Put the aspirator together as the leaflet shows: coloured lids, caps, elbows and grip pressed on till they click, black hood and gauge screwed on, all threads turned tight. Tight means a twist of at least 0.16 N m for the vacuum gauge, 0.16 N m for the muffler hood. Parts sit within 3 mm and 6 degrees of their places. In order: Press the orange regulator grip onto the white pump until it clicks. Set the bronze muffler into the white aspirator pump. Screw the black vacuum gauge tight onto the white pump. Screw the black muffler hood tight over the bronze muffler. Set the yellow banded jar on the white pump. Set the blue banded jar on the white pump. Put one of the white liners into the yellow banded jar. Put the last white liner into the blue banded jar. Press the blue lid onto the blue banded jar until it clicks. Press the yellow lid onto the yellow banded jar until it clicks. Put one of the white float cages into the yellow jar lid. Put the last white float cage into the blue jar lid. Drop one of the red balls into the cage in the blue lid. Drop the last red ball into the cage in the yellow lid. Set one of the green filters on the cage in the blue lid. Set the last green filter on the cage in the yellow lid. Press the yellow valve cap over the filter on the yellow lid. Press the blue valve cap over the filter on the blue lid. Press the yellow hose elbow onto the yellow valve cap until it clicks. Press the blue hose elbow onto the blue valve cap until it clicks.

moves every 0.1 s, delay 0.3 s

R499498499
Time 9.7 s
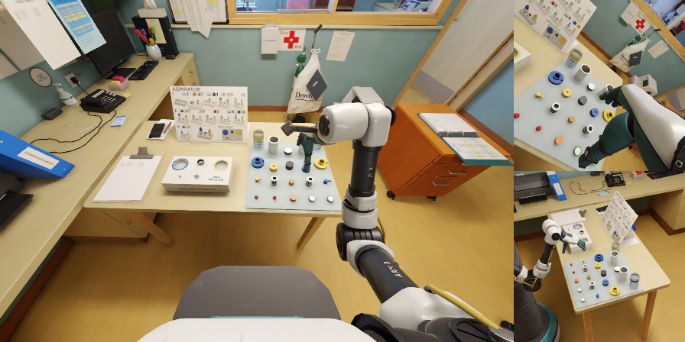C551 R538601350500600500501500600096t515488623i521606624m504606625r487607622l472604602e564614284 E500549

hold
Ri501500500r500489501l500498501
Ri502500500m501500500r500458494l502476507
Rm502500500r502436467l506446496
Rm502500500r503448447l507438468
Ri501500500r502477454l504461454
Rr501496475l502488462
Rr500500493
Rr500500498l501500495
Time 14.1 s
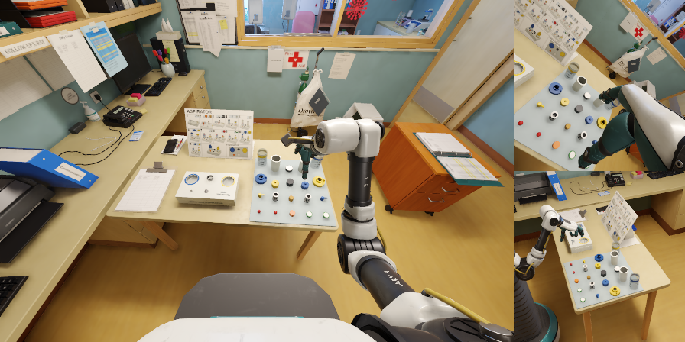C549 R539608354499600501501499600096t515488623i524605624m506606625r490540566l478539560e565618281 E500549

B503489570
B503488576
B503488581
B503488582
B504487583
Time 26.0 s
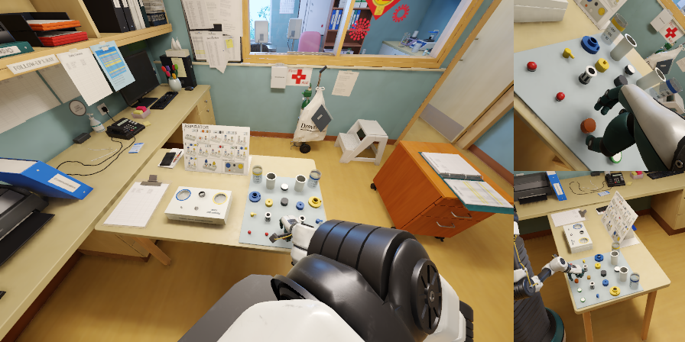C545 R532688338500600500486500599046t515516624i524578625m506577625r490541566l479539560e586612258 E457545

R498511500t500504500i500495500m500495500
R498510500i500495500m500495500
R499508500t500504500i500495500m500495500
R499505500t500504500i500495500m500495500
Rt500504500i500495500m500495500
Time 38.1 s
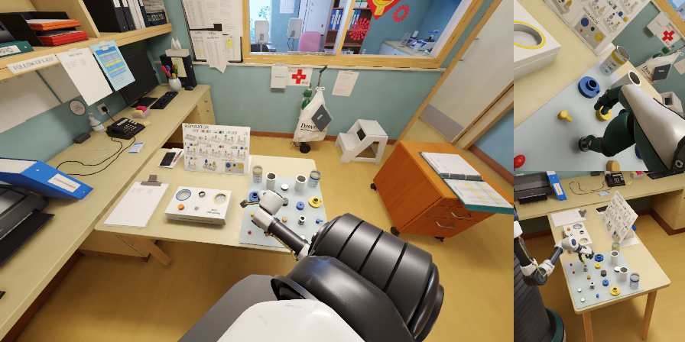C545 R510679365500600500494500600046t515516624i524577625m506577625r490540566l479539559e557630276 E457545

R536511490500506500500
R524510493500503500500
R511507496
R503503499
hold
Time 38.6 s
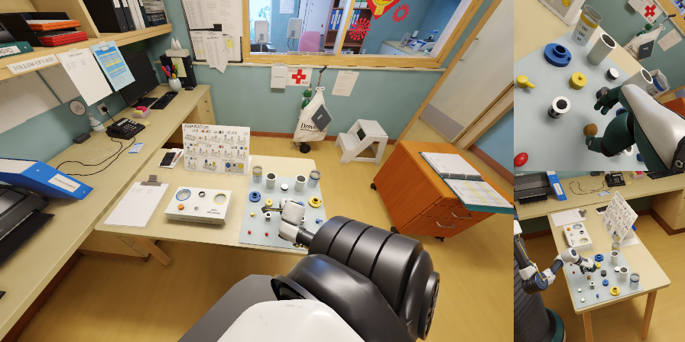C545 R532685359499600501511500599046t515516624i524577625m506577625r490540566l479539559e579618274 E457545

hold
hold
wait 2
R498499501
R497499501
hold
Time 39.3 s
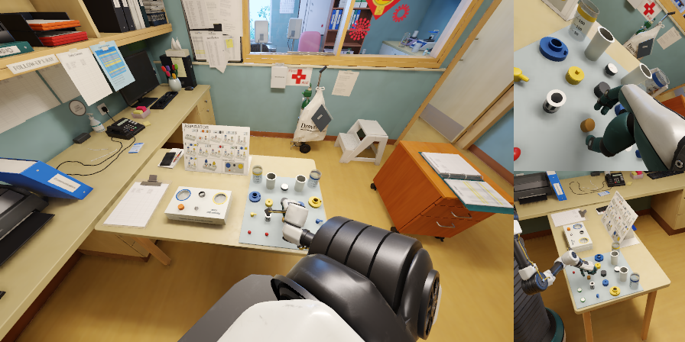C545 R534686358500600501512500599046t515516624i524577625m506577625r490540566l479539559e581616273 E457545

hold
hold
R499503500499501499500t500505500i499495500m500495500
R499507500
R499510500i500495500m500495500
R500510500t500504500i500495500m500495500
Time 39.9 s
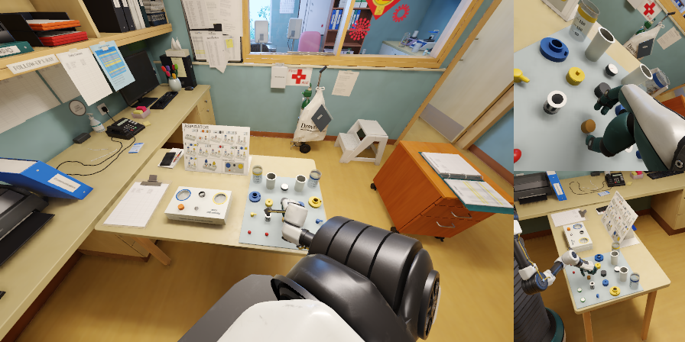C545 R534686359500600501512500599046t515516624i524577625m506577625r490540566l479539559e580617273 E457545

R499510501i500495500m500495500
R499509500t500503500i500495500m500495500
R499505500t500504500i500495500m500495500
Rt500504500i500495500m500495500
Rt500504500i500495500m500495500
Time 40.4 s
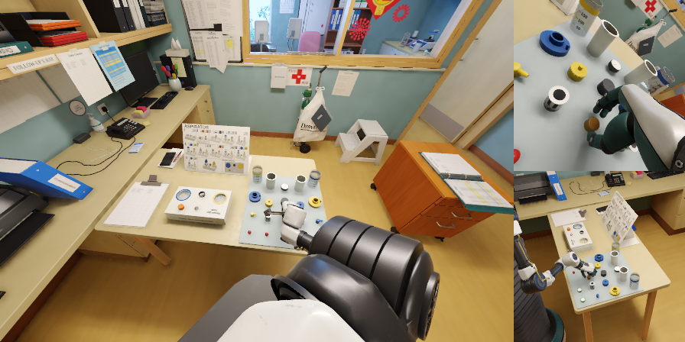C545 R534691359500600500513500599032t515523624i524569625m506569625r490540566l479539559e577620272 E457545

Rt500504500i500495500m500495500
Rt500504500i500494500m500495500
Rt500502499i500498499m500499499
Rt500508498i499497498m500498498r500501499l500500499
Rt501514496i499495497m500496497r500500497l500500497
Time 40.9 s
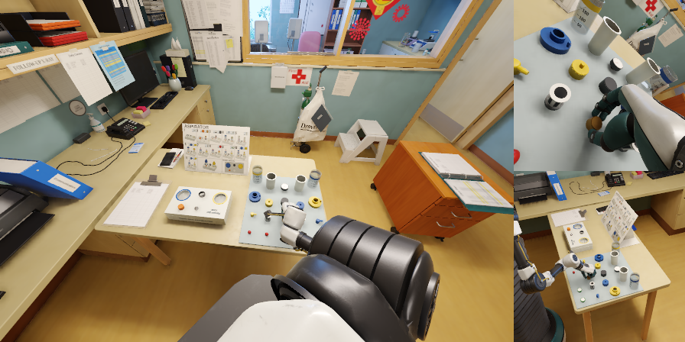C545 R534693359500600500513500599021t515527624i524563626m506563625r490540566l479539559e576621272 E457545

Rt501515496i499494498m500494498l501500497
R498497500i499493498r500500497
R498492500r500500497l501501497
R497484501
R489473503500499500500r500500497
